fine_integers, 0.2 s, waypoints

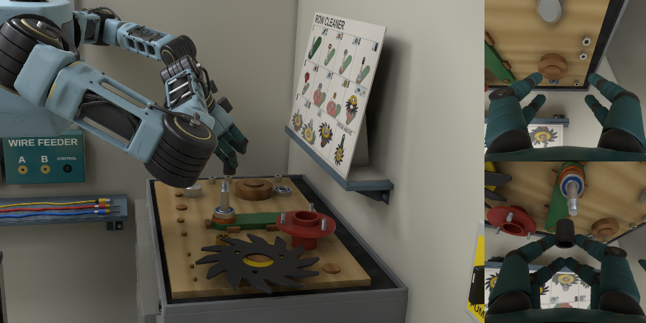R 456 30 186, 55 21 -81, -37 93 0, 22, tips 18 -19 130, 19 19 131, -19 6 127, -19 -6 127. L 450 273 177, 43 0 -90, 0 100 0, 62, tips 18 39 131, 19 -39 131, -19 -38 131, -19 39 131. Base. Camera 217 -1198 563, 19 93 -30, 98 -19 4
45555,3028,18602,-4753,24768,1493,2160,1837,-1887,13013,1857,1893,13077,-1857,649,12699,-1857,-648,12697,44996,27342,17675,15,26963,-49,6250,1822,3924,13110,1857,-3946,13130,-1857,-3845,13085,-1857,3888,13084,0,0,0

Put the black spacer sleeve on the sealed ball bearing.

44864,4301,19040,-4822,24756,1633,661,1837,-948,12684,1857,293,12501,-1857,329,12528,-1857,-259,12498,45009,27240,17702,22,26957,-54,6206,1823,3908,13109,1857,-3913,13129,-1857,-3876,13086,-1857,3920,13085,69,1,-6
